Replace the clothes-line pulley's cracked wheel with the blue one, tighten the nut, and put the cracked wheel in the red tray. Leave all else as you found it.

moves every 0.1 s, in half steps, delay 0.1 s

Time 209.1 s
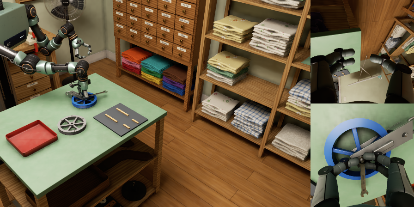C534 R397763651492599514449483584009t500485630i512510631m488512630e322706652 L386738752554583486564470571032t500525629i512476631m488476630e301741790

Lt500528517i500469517m500469517
Lt500538514i500462514m500462514
Lt500534506i500468506m500468506
Lt500520500
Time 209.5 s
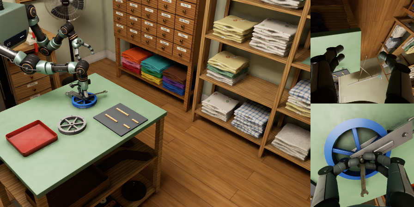C534 R397763651492599514449483584009t500485630i512510631m488512630e322706652 L386738752554583486564470571099t500558647i512442648m488442648e301741790

Lt500512498i500489498m500489498
hold
Li500496499m500496499
hold
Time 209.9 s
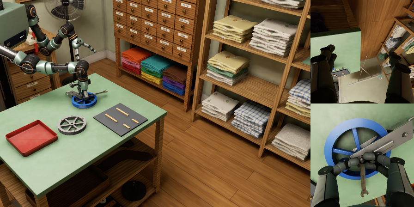C534 R397763651492599514449483584009t500485630i512510631m488512630e322706652 L386738752554583486564470571126t500575646i512427647m488427647e301741790

Rt500506497i500496498m500491494 Lt500491500i500509500m500509500
Rt500500499i500499500m500499500 Lt500487500i500512500m500512500
R496502501t500498500i500501500m500501500 Lt500489500i500511500m500511500
Rt500497500i500503500m500503500 Lt500492500i500511500m500511500
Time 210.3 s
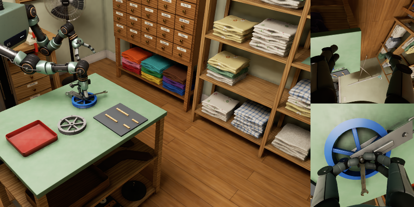C534 R397763651492599514449483584010t500484630i512510631m488512630e322706652 L386738752554583486564470571111t500565646i512436647m488436647e301741790

Rt500497500i500505500m500505500 Lt500494500i500511500m500511500
Rt500496500i500505500m500505500 Lt500494500i500511500m500511500
Rm500503500 Lt500494500i500511500m500511500
Rt500496501m500501500 Lt500493500i500511500m500511500
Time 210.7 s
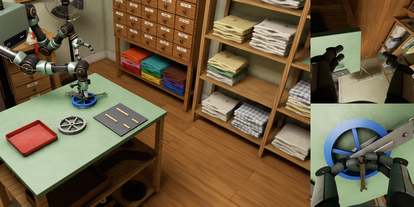C534 R397763651492599514448484584017t500481629i512514631m488517630e322707652 L386738752554583486564470571091t500557646i512449647m488449647e301741790

Lt500492500i500511500m500511500
Rt500497502 Lt500492500i500511500m500512500
Rt500497502 Lt500491500i500511500m500511500
Rt500497502 Lt500491500i500505500m500505500
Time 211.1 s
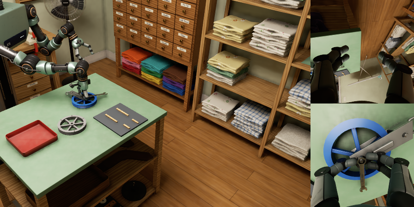C534 R397763651492599514448484584019t500480629i512515630m488517630e322707652 L386738752554583486564470571069t500548646i512462647m488462647e301741790

Rt500497502 Lt500491500i500505500m500504500
Lt500490500
Lt500499499i500504499m500504499
Rt500497502 Lt500493498i500508498m500508498
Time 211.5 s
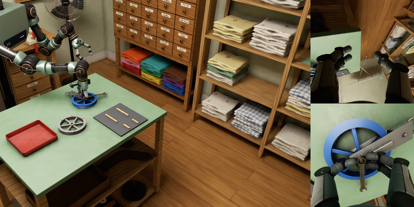C534 R397763651492599514448484584020t500479629i512515631m488517630e322707652 L386738752554583486564470571052t500537646i512467647m488467647e301741790

Lt500498500i500501500m500501500
Lt500491499i500504500m500504500
R499490498 Lt500498501i500497501m500497501
R499470498t500497503 Li500497500
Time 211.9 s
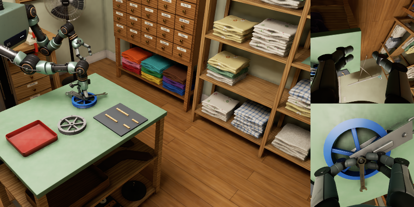C534 R397763651492599514448484584020t500479629i512515631m488517630e322707652 L386738752554583486564470571043t500532645i512472646m488472646e301741790

R504448502501500494500t500500501i500502500 L505500486496498505500
R511434509502500489500t500503499i500503500 L514500465489494513500t500501500i500498500
R532438521504498475500t500504498 L530504436481490521500
R563454536506496456500 L544508407473486532500
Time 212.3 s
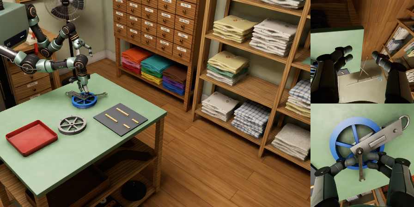C534 R399752653498599515447486584022t500478631i512517631m488517630e322707653 L388738747549585483564478574046t500532646i512469646m488469647e304741784

R578476543507494445500 L548510389470482541500
R579490544506494444500 L545510378470480547500
R566500536505496452500m500501501 L537510377469478549500
R548502529504498465500 L524512376471476553500
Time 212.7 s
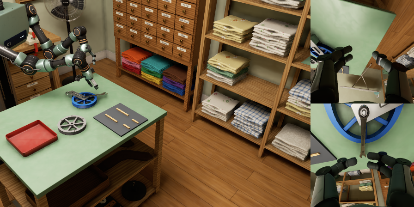C534 R416748661532592520442503581020t500480630i512518631m488517630e320711658 L397741723525592469555513583047t500533646i512468646m488469647e319737760

R528500519501500477500 L510514377473476559500
R510502507502500489500 L493516371477474564500
L474516376481474566500
R496498498500500500500 L456518381485476568500
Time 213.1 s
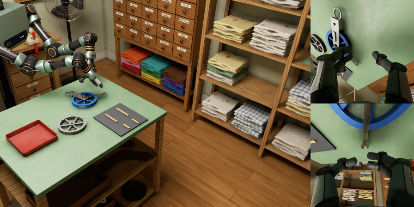C534 R422748665545587522442509581020t500481630i512518631m488518631e318713660 L398744697493589454526546585047t500533646i512468646m488469647e331725746

L442518389489478567500
L435518399494480564500
L437514417497484554500
L449510440498490541500
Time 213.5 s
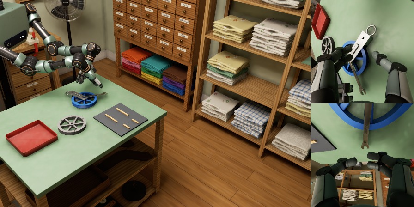C534 R422748665544587521442509581020t500481630i512518631m488518631e318713660 L386748674462575446489554583047t500533646i512468646m488469647e335717737

L466504463499494526500
R498498501 L485502486
hold
hold
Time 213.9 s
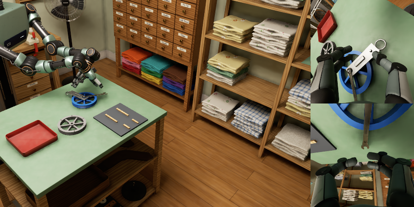C534 R422749665544587521442509581020t500481630i512518631m488518631e318713660 L380749667452568444478552582047t500533646i512468646m488469647e336715734

hold
Rt500507506i500495503m500496503 L498498501500500500500
Rt500508505i500498503m500498503
Rt500515497i500500504m500500504
Rt500517492i500503504m500503504
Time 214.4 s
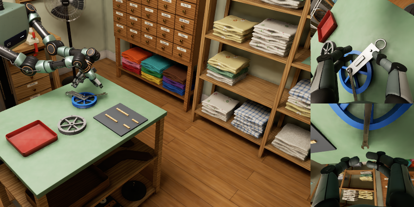C534 R422749664544587521442509581012t500487634i512516633m488516634e318713660 L380749667452568444478552582047t500533646i512468646m488469647e336715734

Rt500517491i500504504m500504504 L497498502
Rt500516490i500504504m500504504
Rt500515489i500504504m500504504
Rt500514488i500504504m500504504
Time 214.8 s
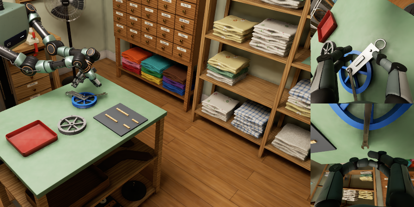C534 R422748664544587521442509581000t500507623i512521638m488521639e318713660 L380749667452568444478552582047t500533646i512468646m488469647e336715734

Rt500513487i500504503m500504503
Rt500512487i500505503m500505503
Rt500509489i500505503m500505503
Rt500506494i500505503m500505503
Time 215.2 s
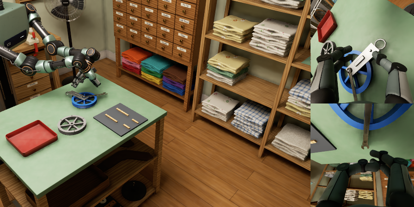C534 R422749664544587521442509581000t500523608i512526643m488527643e318713660 L380749667452568444478552582047t500533646i512468646m488469647e336715734

R498500501t500503497i500505503m500505503 L497500500
R497512502500496500500t500500496i500504502m500504502 L497516500500498500500
R495526506499492498500t500499497 L498532497500496500500
R495536504t500499497 L497540500
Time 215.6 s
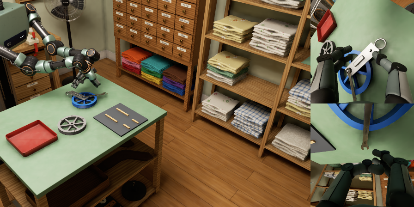C534 R421750665544587522441509580000t500527601i512532646m488532646e318713660 L380751667453568444477552582047t500533646i512468646m488469647e336715734

R497536502t500499498 L497534500
R498536501 L498530501
R497534502 L498526501
R497528500t500500501 L497522502
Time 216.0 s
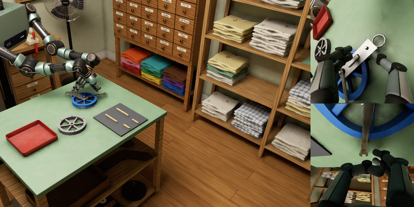C534 R421759665544587523440510579000t500526599i512532646m488533646e316715660 L380759667453568443476552582047t500533646i512468646m488469647e336716734

R497518500 L496520501
L497518500
R498502501t500501501 L498522501
R500500500t500501502 L497520500
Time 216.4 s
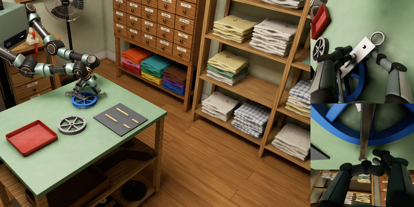C534 R421762666544587522440510579000t500526600i512532646m488533646e316715659 L380762667453567442477554581048t500533646i512468646m488466646e336715735

Rt500501502 L497518500
Rt500501502 Lm500505501
Rt500501502 Lm500506501
Rt500500503 Lm500507501
Rt500500502 Lm500508502
R502500496
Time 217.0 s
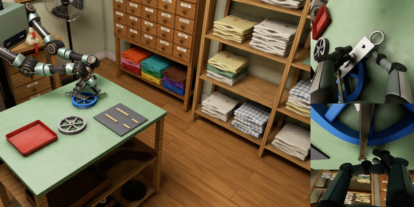C534 R421762666544587522440510579000t500528604i512532646m488533646e316715659 L380762667454567441477555580049t500533646i512468646m488464646e336715735

Lm500509502
R503500498 Lm500509501
Lm500510501
hold
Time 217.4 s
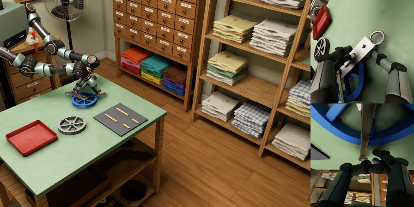C534 R421762665544587522440510579000t500528605i512532646m488533646e316715659 L380762667454566441477555580049t500533646i512468646m488465647e336715735

Lm500510501
R503500490503506500500 Lm500511500
R511502477506520501500
R517504458510538500500 Lm500511500
R521504440514556499500 Lm500512500
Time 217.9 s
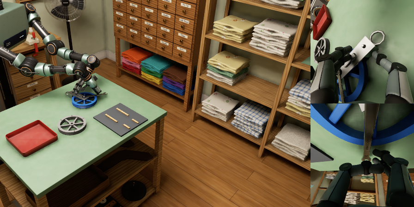C534 R423762663546586520447508585000t500528605i512532646m488533646e317714658 L380762667454566441477555580048t500533646i512468646m488466647e336715735

R516506429517566500500
R510504421519568499500i500497500 Lm500512500
R499506420519568499500i500493500
R487508418519568499500i500488500 Lm500513500
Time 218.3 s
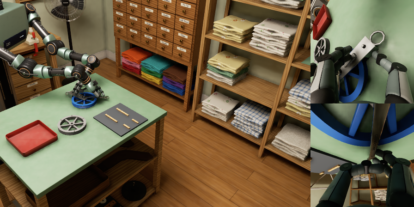C534 R426763649553584509490496599000t500528605i512538647m488533646e316715654 L381762667454566441477555580048t500533646i512468646m488466647e336715735

R479506424517566500500i500486500
R471506429514564505500i500485499 Lm500516498
R469504443513558511500i500483497 Lm500518498
R469506453512550513500i500482496 Lm500520497
